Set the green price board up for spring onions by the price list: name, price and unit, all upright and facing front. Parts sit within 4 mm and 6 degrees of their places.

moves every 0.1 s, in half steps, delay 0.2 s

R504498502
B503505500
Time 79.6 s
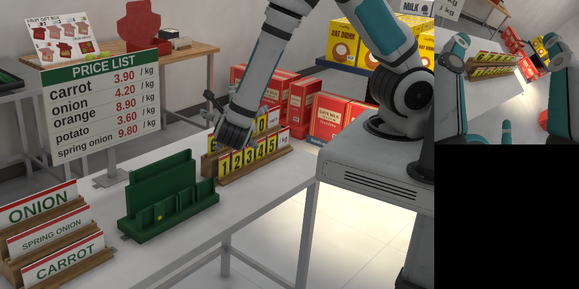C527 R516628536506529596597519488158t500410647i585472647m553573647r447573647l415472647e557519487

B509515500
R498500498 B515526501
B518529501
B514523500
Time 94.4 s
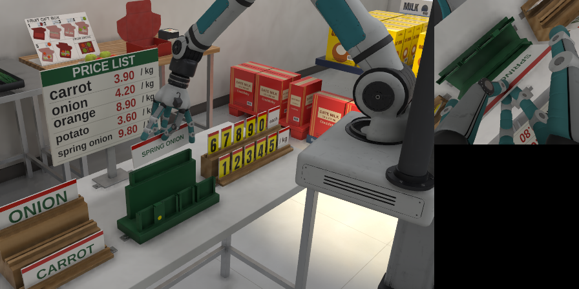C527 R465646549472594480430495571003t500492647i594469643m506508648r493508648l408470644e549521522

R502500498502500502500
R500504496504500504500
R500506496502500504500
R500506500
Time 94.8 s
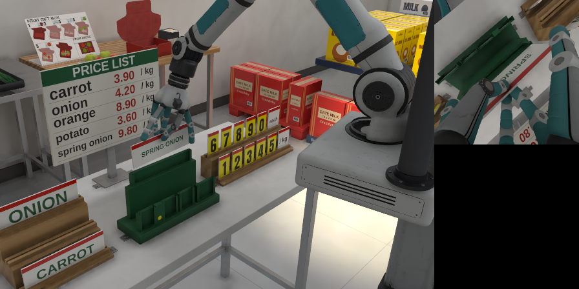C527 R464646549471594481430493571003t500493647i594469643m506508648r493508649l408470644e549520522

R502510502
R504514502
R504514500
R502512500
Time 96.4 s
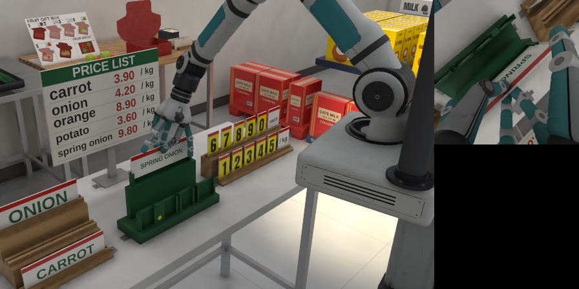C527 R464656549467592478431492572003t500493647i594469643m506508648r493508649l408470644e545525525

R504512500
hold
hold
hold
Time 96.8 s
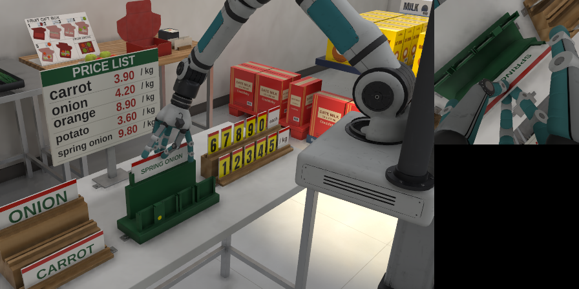C527 R464660549467592478431492572003t500493647i594469643m506508648r493508649l408470644e544527527

R502498502t500504498m497497498r503497498
Rt500501500m499500500r500499500
Rt500499500m500501500r500501500
R504492500m500501500r499501500
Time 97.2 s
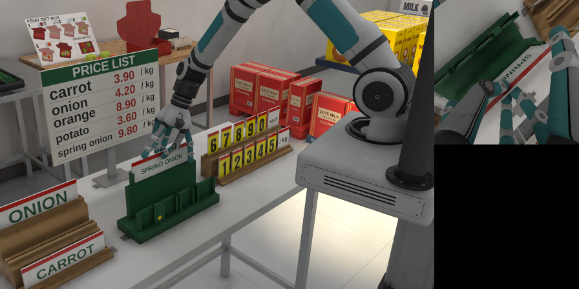C527 R464660549467592478431492572004t500492647i594469643m506509649r493509649l408470644e544527527

R504474500t500499499m501501499
R504454502500498498500t500499499r499501499
R513438507500498496500t500495499i501500499m503503499r498504499l499500499
R527436516501500494500t500492500i510497494m504505499r497505499l489497493
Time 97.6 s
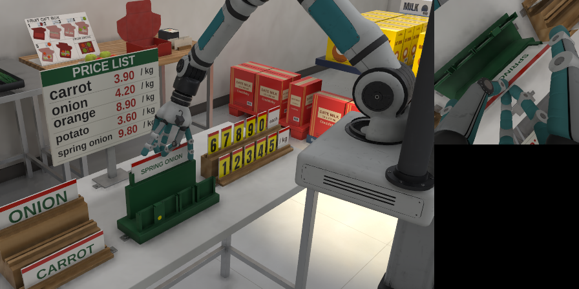C527 R464657549467592478431492572007t500491647i594469643m507510649r492510649l408470644e545526526

R555456531507500489500i512496492m503504499r498504499l487496492
R580480547513500483500i511496492r499502499l487496492
R593494556514500481500l490497493
R595498558516500480500i504499496l492497493
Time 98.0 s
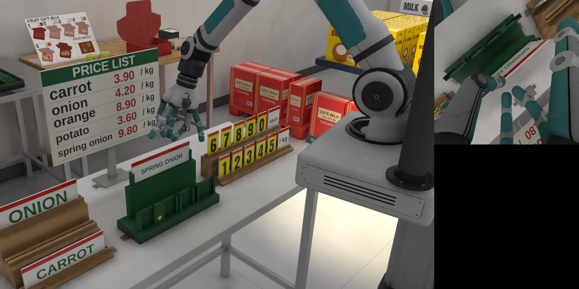C527 R475646555474595482430494571019t500483646i604466637m510514647r490514647l396466636e553518524

R594500560518500480500m499500500
R592500564518500480500i504499497
R585502571518500480500
R577506577518500480500l499500499
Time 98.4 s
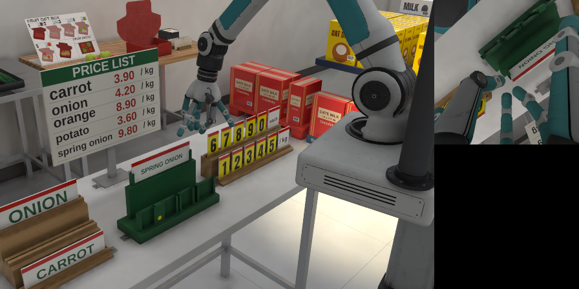C527 R494646569487599494429495570019t500483647i605466636m510514647r490514647l389464630e560515524

R570508584518500478500i504499497
R566508589518500478500i504499497
R562508591518500480500i504499496
R560508593518500480500i503499497
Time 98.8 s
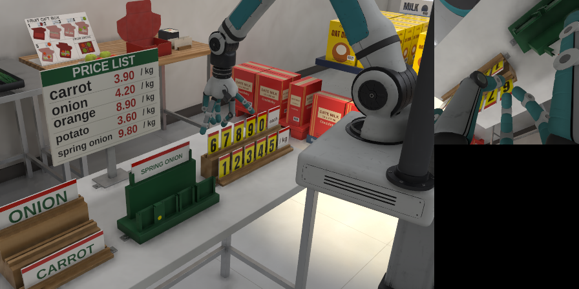C527 R509648587501600507428496570019t500483647i609465632m510514647r490514647l388463629e562516529

R560508593518500480500i504499496
R558510593518500480500i504499496
R558510591518500480500
R558512589518500480500i504498496
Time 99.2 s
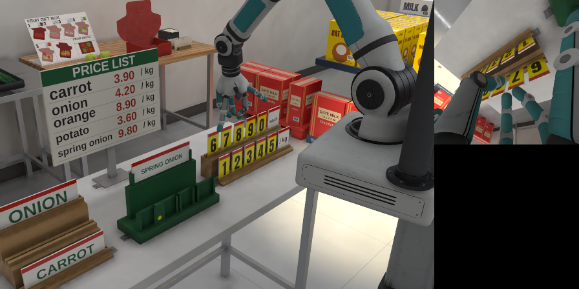C527 R522650607515597519428497569019t500483647i610465632m510514647r490514647l388463629e561521536

R552516588517500484500i502499498
R543524582513500487500i503499497
R535530577509500491500i501500499
R526534570
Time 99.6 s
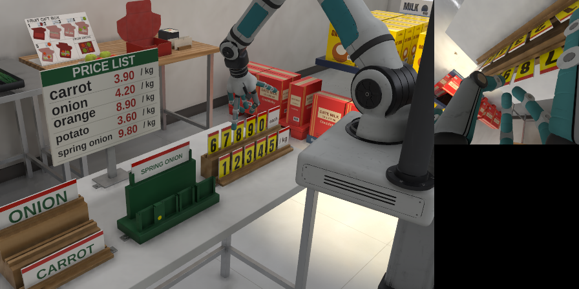C527 R533653626526592529428498569019t500483647i612464630m510514647r490514647l388463629e561528545

R519532559
R514526543
R508514523
hold
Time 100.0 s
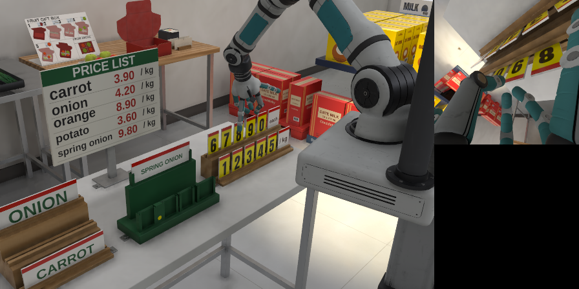C527 R537659638527591530428499569019t500483647i613464629m510514647r490514647l388463629e560534552

hold
hold
hold
hold
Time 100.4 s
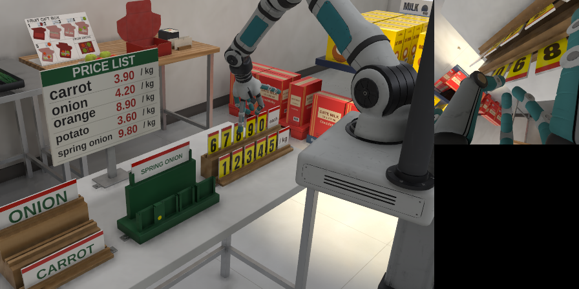C527 R537660640527591531428498569019t500483647i613464629m510514647r490514647l388463629e560537554

hold
R500498496
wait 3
R496510502
R490522505t500502500m499498500r501498500
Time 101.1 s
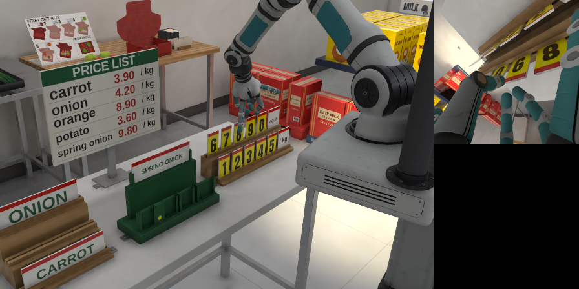C527 R537660640527591531428498569019t500483647i613464629m510514647r490514647l388463629e560537554

R492532505t500502499i499500501m499497499r502498499l500500501
R496534502t500502499i496501503r502497499l503501503
R500528498t500502500i499500500m498497500r502497500l500500501
R502518498t500503501i501500499m497496500r503496500
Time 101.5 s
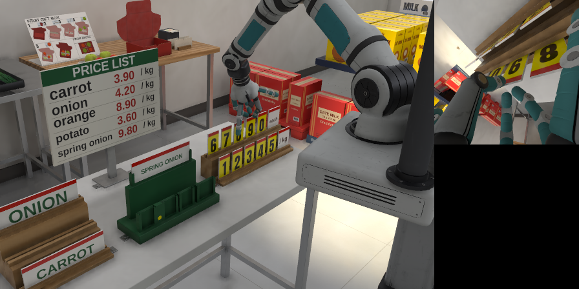C527 R535666641528591531428498569015t500485646i613464629m509512647r491513647l387463629e558541557

Rt500503501i503499498r503496500l497499497
Rt500504500m497496500r503496500
Rt500505500m496496500r503496500
Rt500505500m495495502r505494502
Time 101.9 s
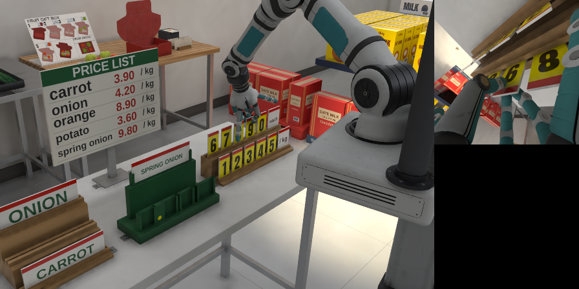C527 R535669641527591531428498569008t500488647i614463629m507509647r493509647l388464630e558543557

Rt500501499m495495501
Rt500502498i499500501m497497496r503497496l503501503
R502498498i498500502l505502504
R502482498
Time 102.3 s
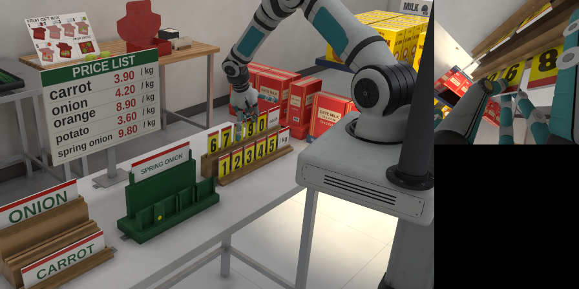C527 R535669641527591531428498569004t500490648i612464630m507508651r493508652l387463629e558543557

R502462498i498501502l504501503
R504440498i498501502l503501503
R507430489
R521438460
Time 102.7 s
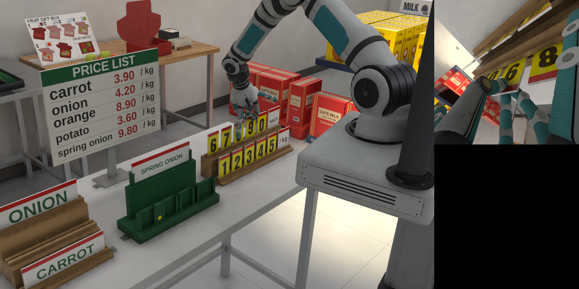C527 R535666641527591531428498569004t500490647i610464632m507507647r493507647l392465633e559541556

R530456427
R512476405l500500499
R481492397
R459502395l501500500
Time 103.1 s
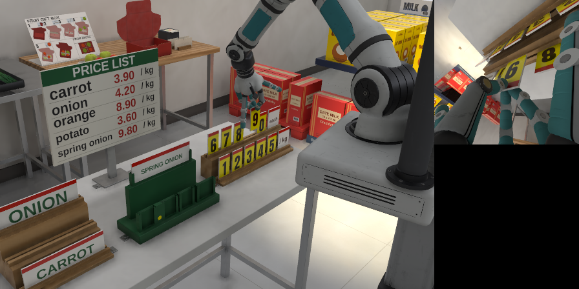C527 R539654633527591531428498569004t500490647i609465633m506507647r493507647l394466635e563529548

R451502396
R451502398
R453502398
R453502398
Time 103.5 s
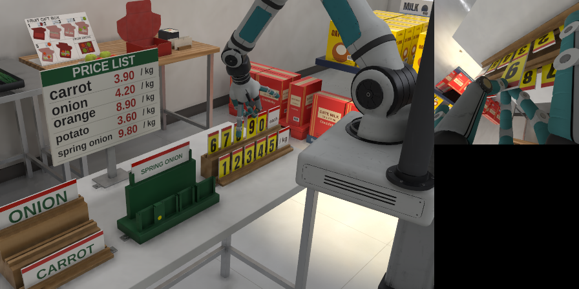C527 R531653608527591532428498569004t500490647i608465633m506507647r493507647l395466635e559521535

R453504398
R451504400
R449504402
R443502405
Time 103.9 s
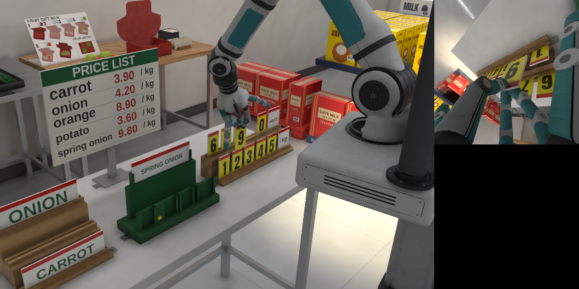C527 R522654589527591532428498569004t500490647i608465633m506507647r493507647l395466635e555519528

R438502407
R432504414
R426504418
R423504421
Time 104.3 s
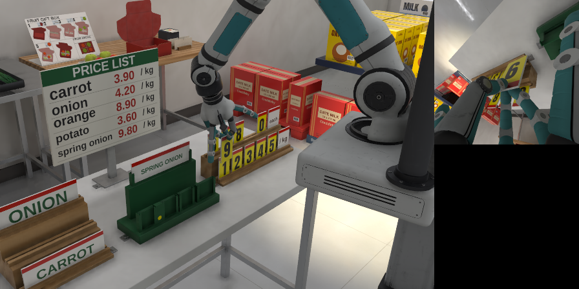C527 R508655566528591532428498569004t500490647i608465633m506507647r493507647l395466636e548520516

R423504423498500502500
R423502423
R423502423
R423504423
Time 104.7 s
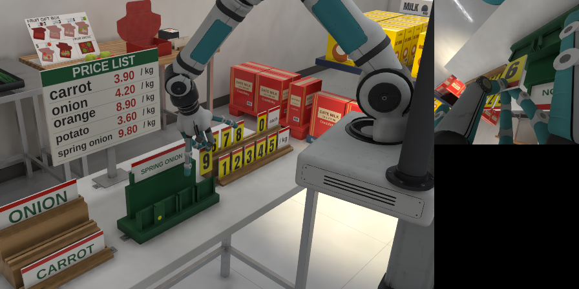C527 R493656551527591531428498569004t500490647i608465633m506507647r493507647l395466636e541523511

R423504423
R421502423
R423504425
R430514432
